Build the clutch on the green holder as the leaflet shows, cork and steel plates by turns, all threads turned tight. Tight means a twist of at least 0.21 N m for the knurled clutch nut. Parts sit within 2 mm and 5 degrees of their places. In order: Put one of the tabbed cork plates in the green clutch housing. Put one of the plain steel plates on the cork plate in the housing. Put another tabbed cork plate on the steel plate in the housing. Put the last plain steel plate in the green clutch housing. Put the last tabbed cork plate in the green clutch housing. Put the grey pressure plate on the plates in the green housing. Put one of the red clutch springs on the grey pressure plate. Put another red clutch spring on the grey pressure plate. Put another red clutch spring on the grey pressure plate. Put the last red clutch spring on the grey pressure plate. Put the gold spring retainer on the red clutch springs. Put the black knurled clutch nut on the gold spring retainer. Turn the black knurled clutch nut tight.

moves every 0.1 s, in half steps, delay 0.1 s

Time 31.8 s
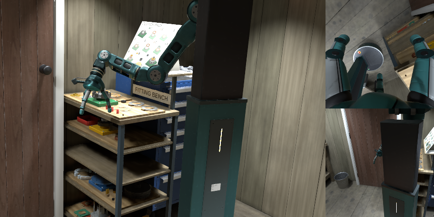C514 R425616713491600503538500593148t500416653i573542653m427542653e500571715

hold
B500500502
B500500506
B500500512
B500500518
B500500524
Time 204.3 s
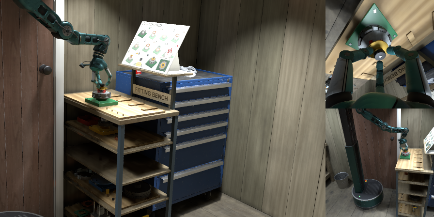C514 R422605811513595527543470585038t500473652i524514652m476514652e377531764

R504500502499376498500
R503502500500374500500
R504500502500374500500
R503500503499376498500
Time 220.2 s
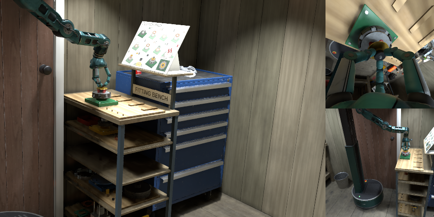C514 R422605812520596479567471432024t500480652i517510651m482510652e378528765

R506498500500624500500
R504498499500614497500
R503498497500596497500
R502498499499576498500
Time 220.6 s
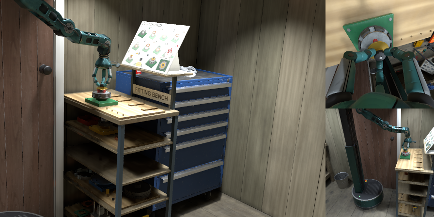C514 R422605812497596471492471405024t500480652i517510651m482510652e379528765

R502498499499558498500
R500498500499538498500
hold
hold
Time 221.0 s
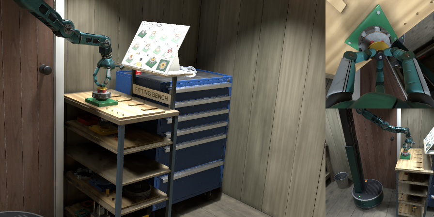C514 R423606812486596475453471416024t500480651i517510651m482510652e378528765

hold
hold
R497496500500494500500t500515493i481489489m519488489
R497496500502484499500t500505498i493496497m507496497
R497498500506466498500t500499500i501500500m499500500
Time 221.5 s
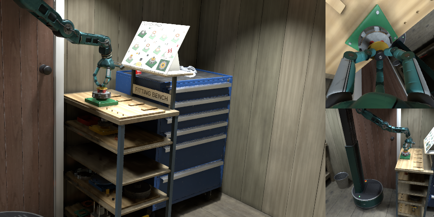C514 R423605812486596475454472416024t500480652i517510651m482510652e378529765

R496498498510450496500t500499500m499501500
R495498497513440497500t500498500i501501500m499501500
R497500497514438498500t500498500m498501500
R499502496514438501500t500497500i502501500m497502500
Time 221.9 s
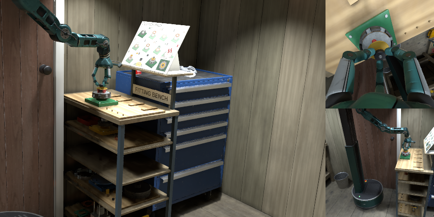C514 R422605812496598479482478404029t500478652i520512652m480511652e375535760

R500502497513438502500i502501499
R500500497513438502500
R499500498512438505500t500498500i502501500m499501500
R500500497511442506500t500498500m499501500
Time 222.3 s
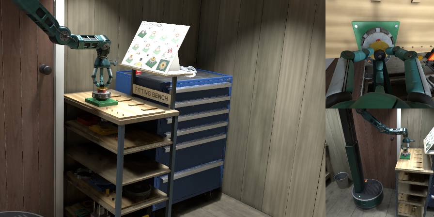C514 R422605811503599488526488404034t500475652i522513651m478513652e377536757

R502500499511448506500i502501501
R502500499508450506500t500499500
R503502497508452506500
R502500499507462505500
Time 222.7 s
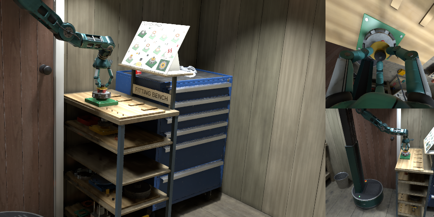C514 R422606811502600497561496421037t500473652i523514652m477514652e382530758

hold
R497498500501494502500
hold
R500498500
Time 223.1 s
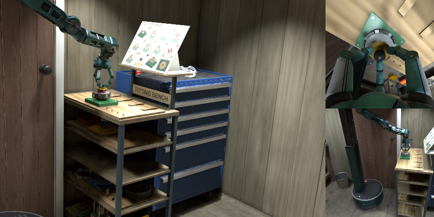C514 R422606811500600500574500433038t500473652i524514652m477514652e387523761

hold
hold
R500500500498502501500t500505500i495497500m504498500
R500500500t500510500i491495500m509495500
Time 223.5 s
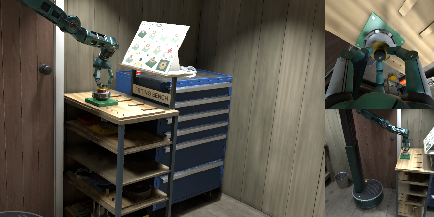C514 R422605811500600500574500433038t500473652i524514652m477514652e387523761

R500500500500506500500t500511500i490494500m510494500
R500500500500516500500t500505498i493496497m506496497
R500502500500538500500t500511493i484491490m516491490
R500502500500560500500t500519489i475485482m525486483
